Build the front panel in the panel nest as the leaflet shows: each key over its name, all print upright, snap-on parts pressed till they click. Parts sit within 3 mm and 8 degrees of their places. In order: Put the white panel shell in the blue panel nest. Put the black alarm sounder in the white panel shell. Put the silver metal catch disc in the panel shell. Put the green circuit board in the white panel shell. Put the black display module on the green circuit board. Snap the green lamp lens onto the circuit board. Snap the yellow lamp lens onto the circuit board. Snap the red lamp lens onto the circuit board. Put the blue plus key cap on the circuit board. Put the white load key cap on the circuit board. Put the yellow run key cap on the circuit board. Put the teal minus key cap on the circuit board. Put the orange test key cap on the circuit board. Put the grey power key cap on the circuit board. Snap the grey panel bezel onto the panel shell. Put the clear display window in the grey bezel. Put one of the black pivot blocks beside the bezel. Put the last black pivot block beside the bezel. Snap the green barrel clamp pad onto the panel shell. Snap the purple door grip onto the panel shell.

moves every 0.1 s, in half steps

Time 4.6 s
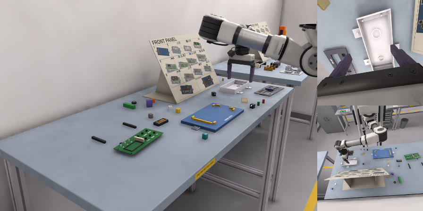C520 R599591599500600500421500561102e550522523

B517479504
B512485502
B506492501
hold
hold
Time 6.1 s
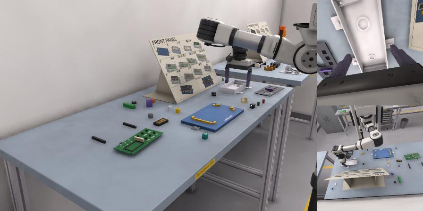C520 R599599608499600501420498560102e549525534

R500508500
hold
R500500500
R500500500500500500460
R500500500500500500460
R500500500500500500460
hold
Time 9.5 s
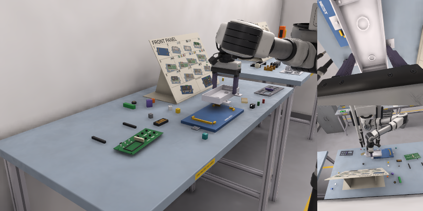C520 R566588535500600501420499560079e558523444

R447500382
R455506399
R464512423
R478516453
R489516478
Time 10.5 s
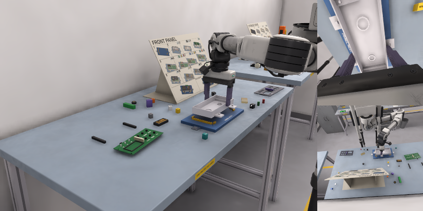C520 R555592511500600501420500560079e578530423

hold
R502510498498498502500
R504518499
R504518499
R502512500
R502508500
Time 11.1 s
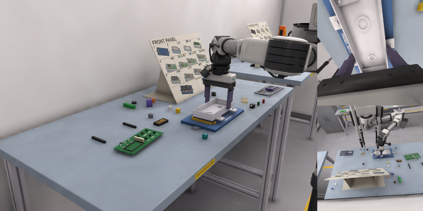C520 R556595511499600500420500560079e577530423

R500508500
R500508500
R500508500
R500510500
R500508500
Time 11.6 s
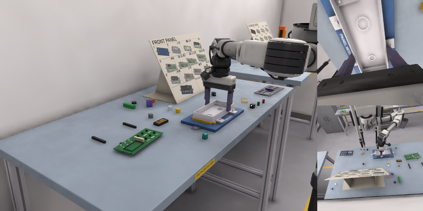C520 R556597511499600499420500560079e577532423

R500504500
R500502500
hold
hold
R500502500500500500514
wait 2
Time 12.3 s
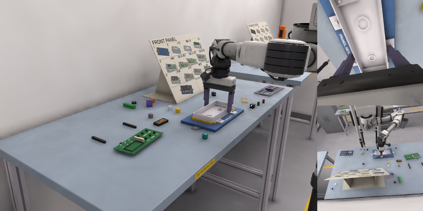C520 R556598511499600500420500560086e577532423

hold
hold
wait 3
R500484500
R498468500
R486464502500502500500
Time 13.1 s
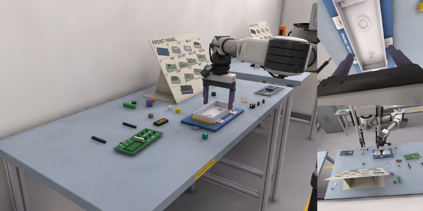C520 R556595511499600500420500560093e577530423

R469474506500508500460
R438486512500516500460
R413496521500522500460
R391500528500526500460
R383502533500530500500e439518553
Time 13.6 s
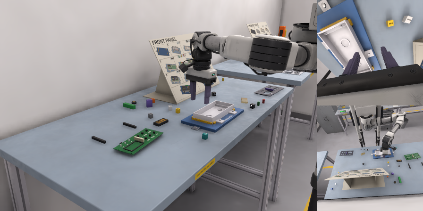C520 R536591516500600500431500572053e569530429

R380500537500532500500
R382502541500530500500
R381502545500530500500
R383502547500530502500
R384502552502532502500
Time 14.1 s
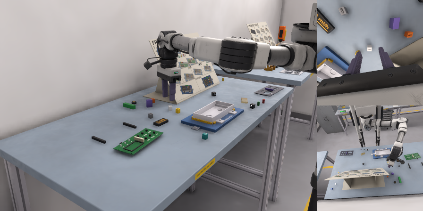C520 R508591525501600500451501587044e554533447

R386502556502532502500
R388502558500532500500
R389504562500530502500
R397506561500528502500
R410508557500526502500
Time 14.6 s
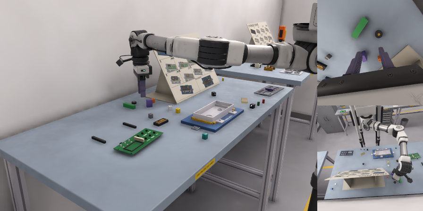C520 R481591540501600500475500597044e542536473

R434510544500520502500
R458512529500512502500
R478508513
hold
hold
hold
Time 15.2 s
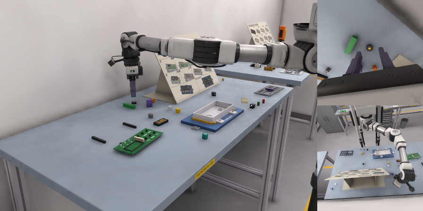C520 R471593547500600500485500599044e539538488

R502514498
R502528496
R502538498
R502538500502502500500
R500530500
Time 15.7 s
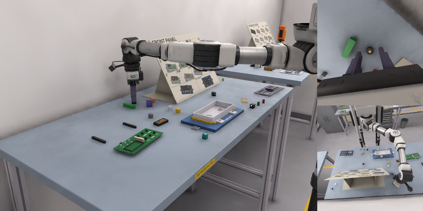C520 R471598546500600500485500599044e539541486

R500518498500500500500
R500508500
hold
hold
R500500500500500500460
R500500500500500500460
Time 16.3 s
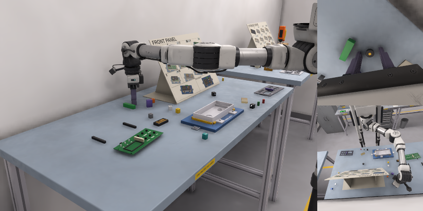C520 R471602546500600500486500599044e539542486

R500500500500500500460
hold
R498498500500500500466
hold
R500500500
hold
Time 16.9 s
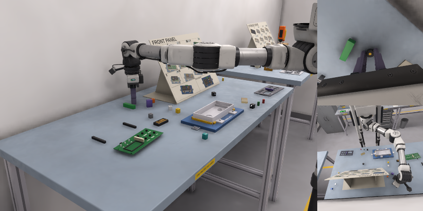C520 R471602546500600500486500599020e539542486

hold
hold
R500478500
R502458498
R513446492
R529452480
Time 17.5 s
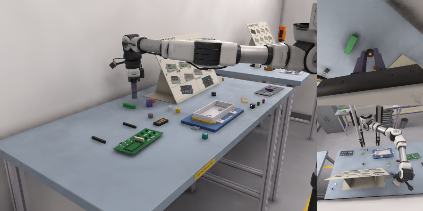C520 R473594545500600500486500599020e540539485

R557464461
R584476444500500500500
R604488431
R614494426
R619498423500500498500e558500378
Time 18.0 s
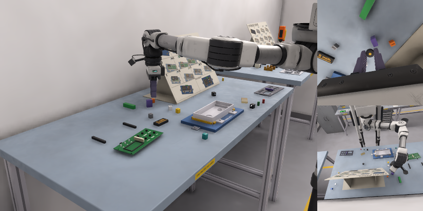C520 R496590530499600500486500599020e547534458

R619498423
R619498423
R619498423500500498500
R619500423500500500500
R617500422
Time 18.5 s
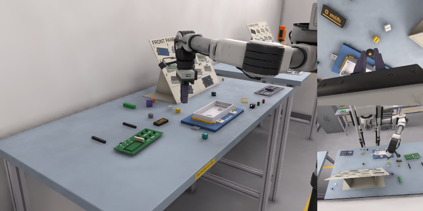C520 R523590512499600500486500599020e566534431

R610502428
R599504436
R575508453
R548508470
R522506485
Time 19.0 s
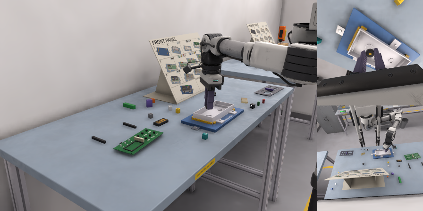C520 R545591498499600500486500599020e586534417

hold
hold
hold
R500514500
R500528500
R500532502
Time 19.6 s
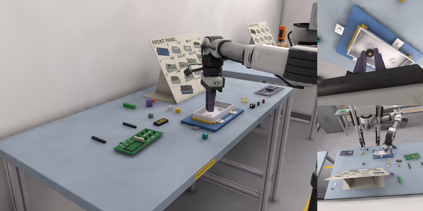C520 R546594497500600500486500599020e587536416

R500526502
R500518500
R502512500
R500508500
R500508500
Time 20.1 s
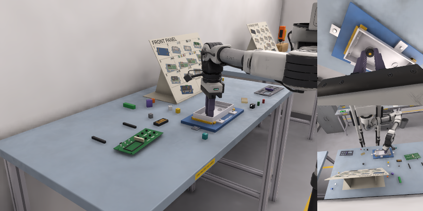C520 R546599497500600500486500599020e587538416

hold
hold
hold
R500502500500500500510
hold
hold
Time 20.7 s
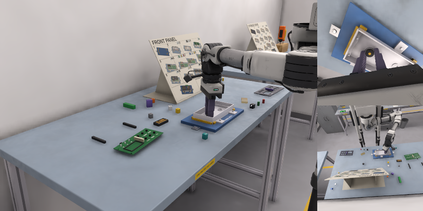C520 R546599497500600500486500599022e587538416

hold
hold
hold
R500478500
R502458500
R509456511500498500500
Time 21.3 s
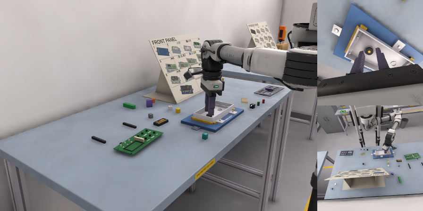C520 R546595497500600500486500599030e587536416

R521472527500496500506
R537486557500492500500
R554492584500488500500
R567496604500486500500e413484565
R572500612500484500500
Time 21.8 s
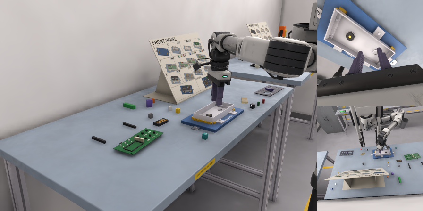C520 R556591514499600499478500597036e575531425

R572502616500484498500
R570500616500484498500
R567500620500484498500
R565500621500482500500
R562500625502482498500
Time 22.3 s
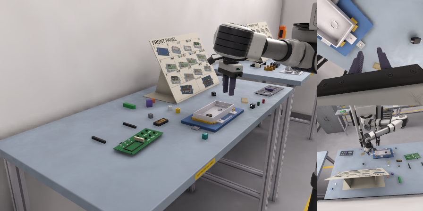C520 R574591544499600499464501593036e550524457

R558500625502482498500
R554500626500484498500
R550500629500484500500
R545500631500484500500
R539502632502482500500
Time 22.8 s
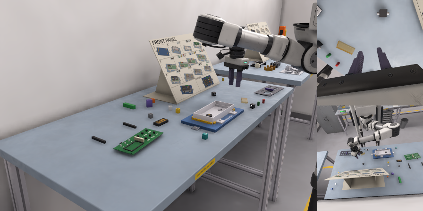C520 R588591576500600499450501587036e542521499

R531502635502482500500
R524500638502484500500
R516502639500484498500
R506502640502484498500
R492504638502482500500
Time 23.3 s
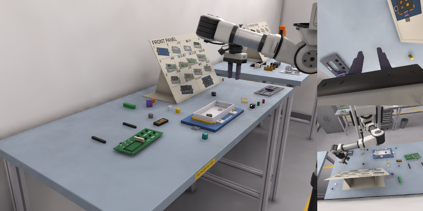C520 R594591611500600499438501578036e549523532

R480502637502482502500
R462502634500484500500
R449504630500484500500
R430506622502482500500
R419504614502484502500
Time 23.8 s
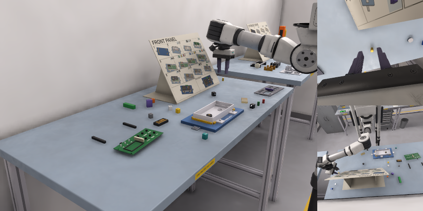C520 R585591644501600499427501568036e564529556

R413506594502486502500
R416508576502488502500
R427512553502488500500
R445514535
R463512519500496502500
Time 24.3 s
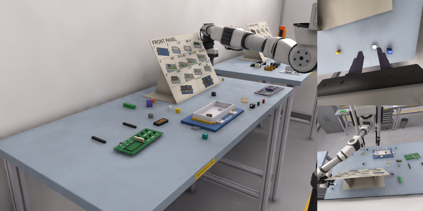C520 R568592662501600500420501560036e581536572

R479506507
hold
hold
hold
hold
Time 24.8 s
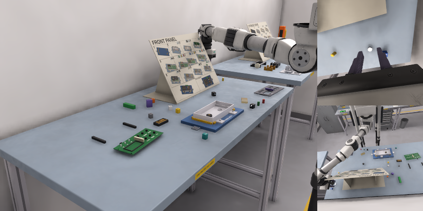C520 R566593663500600500420500560036e585537574

R502514502
R505528505
R506538503
R502536500
R500528500
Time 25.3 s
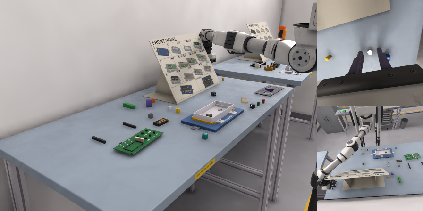C520 R566599663500600500420500560036e585540575

R500518500
hold
hold
hold
R500500500500500500464
hold
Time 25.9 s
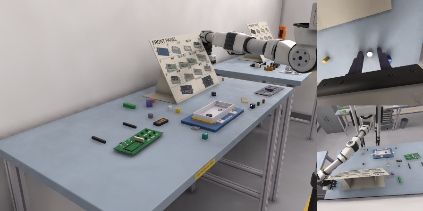C520 R566601663500600500420500560036e585542575

hold
hold
hold
hold
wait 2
R500478500
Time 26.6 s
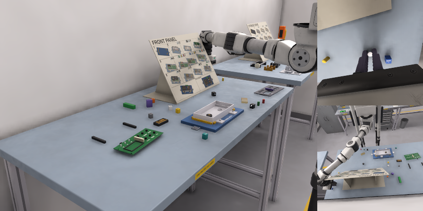C520 R566601663500600500420500560012e585542575

R502458500
R513446494
R527454481
R545466462
R562480445
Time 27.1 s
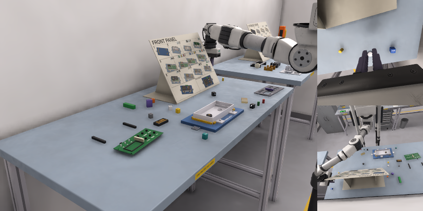C520 R573591658499600500420500560012e577534569

R572488427
R579492407500500498500
R573494388
R559496375
R539498368
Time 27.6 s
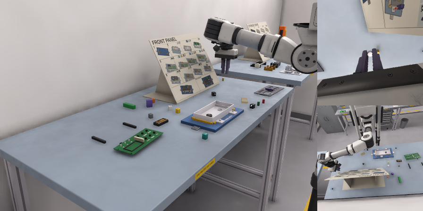C520 R590590632500600501420499560012e559526549

R520498363
R498498361498500500500
R480498362
R465498366
R455498369
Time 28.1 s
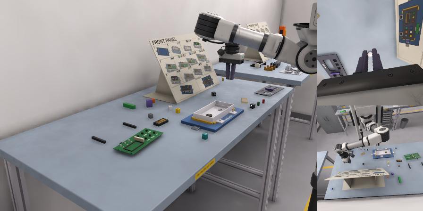C520 R588590601499600500420499560012e546520521

R444498374500500500500
R435500377
R429500382
R422500385
R418500388
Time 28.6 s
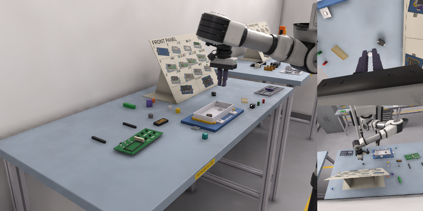C520 R569590567500600500420500560012e543519484

R415500390
R413500392
R409500395
R410500402e546522397
R415500410e543520417
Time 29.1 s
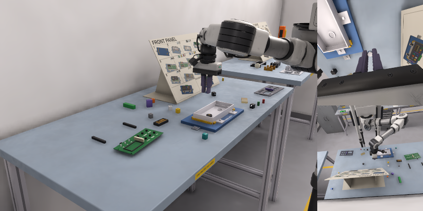C520 R547590540500600500420500560012e553523452

R429500426
R450500449
R473500472
R489500491
hold
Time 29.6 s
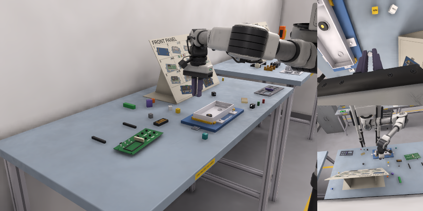C520 R538590530500600499420500560012e559525442

hold
R500500500
B495500500
B483500500
B467499500
B454499500
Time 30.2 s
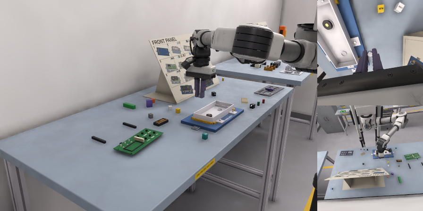C520 R540591528500600499420501560012e564524439

R502496498502500502500 B448499501
B451499501
B463499500
R500502502 B480499500
hold
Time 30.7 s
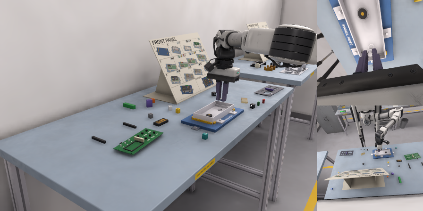C520 R560589514499600500420499560012e581525426

hold
hold
hold
hold
hold
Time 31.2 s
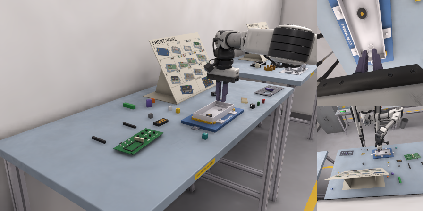C520 R559590515499600499420500560012e581525427

R500514502
R501528504
R501538504
R500538502
R500526500
